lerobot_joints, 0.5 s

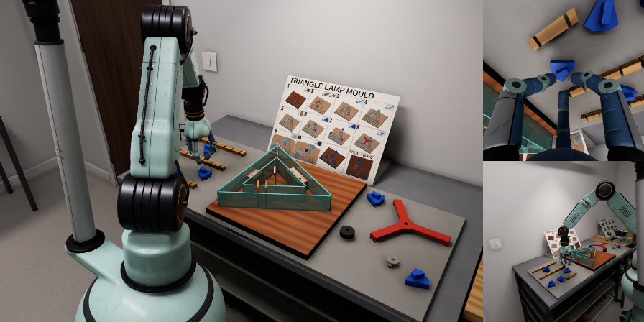R joints -35 28 104 -7 43 10, 393 276 89, 0 -1 -100, 87 49 -1, 26, tips 0 -21 146, 18 10 146, -18 10 146. Torso joints 291. Base. Camera -403 -551 756, 66 54 -52, 61 -79 -5
{"j1.pos": -34.6, "j2.pos": 27.6, "j3.pos": 104.3, "j4.pos": -6.5, "j5.pos": 43.0, "j6.pos": 9.6, "grip.pos": 18, "thumb_x.pos": 0.0, "thumb_y.pos": -20.9, "thumb_z.pos": 146.0, "index_x.pos": 18.3, "index_y.pos": 10.4, "index_z.pos": 146.3, "middle_x.pos": -17.8, "middle_y.pos": 10.1, "middle_z.pos": 146.1, "t1.pos": 291.1, "forward.pos": 0.0, "left.pos": 0.0, "turn_left.pos": 0.0}

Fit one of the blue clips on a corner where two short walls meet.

{"j1.pos": -34.4, "j2.pos": 29.2, "j3.pos": 104.7, "j4.pos": -6.0, "j5.pos": 40.3, "j6.pos": 9.5, "grip.pos": 18, "thumb_x.pos": 0.0, "thumb_y.pos": -21.0, "thumb_z.pos": 146.0, "index_x.pos": 18.4, "index_y.pos": 10.5, "index_z.pos": 146.2, "middle_x.pos": -17.9, "middle_y.pos": 10.2, "middle_z.pos": 146.1, "t1.pos": 291.2, "forward.pos": -0.1, "left.pos": -0.1, "turn_left.pos": 0.0}
